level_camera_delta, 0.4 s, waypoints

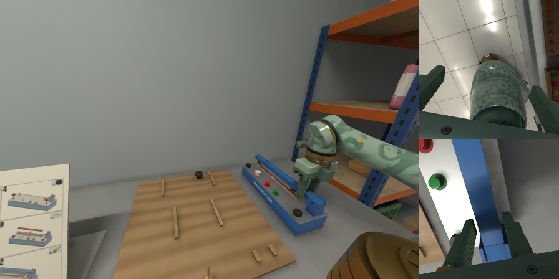R 317 320 371, 0 100 5, 96 -1 27, 36. L -369 360 -222, 6 100 -5, 25 3 97, 110. Base. Head -46 20. Camera 423, 0 35 94, 100 0 0

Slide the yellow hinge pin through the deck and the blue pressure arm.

R482469491498497500498 L500500500
